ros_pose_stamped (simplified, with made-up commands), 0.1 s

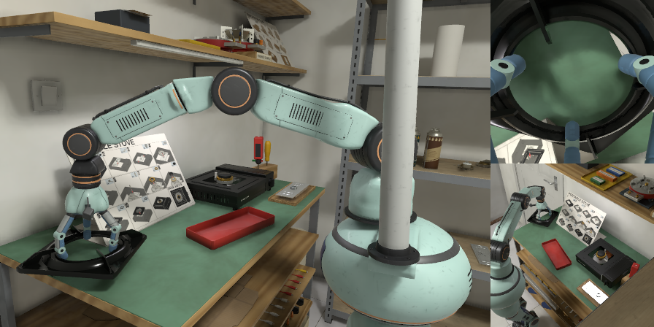R 575 378 66, 5 1 -100, 90 43 5, 100, tips 0 -58 146, 50 29 148, -50 29 148. Base. Camera -96 848 443, 46 -86 -22, -88 -48 4
pose: {position: {x: 0.5748, y: 0.3783, z: 0.0659}, orientation: {x: 0.536, y: 0.844, z: 0.017, w: 0.016}}
gripper: {position: 0.1003}
thumb: {thumb_x: 0.0000, thumb_y: -0.0583, thumb_z: 0.1459}
index: {index_x: 0.0503, index_y: 0.0290, index_z: 0.1476}
middle: {middle_x: -0.0503, middle_y: 0.0291, middle_z: 0.1475}
base: {forward: 0.0000, left: 0.0000, turn_left: 0.000}

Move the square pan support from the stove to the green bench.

pose: {position: {x: 0.5764, y: 0.3806, z: 0.0560}, orientation: {x: 0.535, y: 0.844, z: 0.020, w: 0.018}}
gripper: {position: 0.1421}
thumb: {thumb_x: 0.0000, thumb_y: -0.0933, thumb_z: 0.1368}
index: {index_x: 0.0922, index_y: 0.0547, index_z: 0.1285}
middle: {middle_x: -0.0932, middle_y: 0.0532, middle_z: 0.1285}
base: {forward: 0.0000, left: -0.0001, turn_left: 0.000}
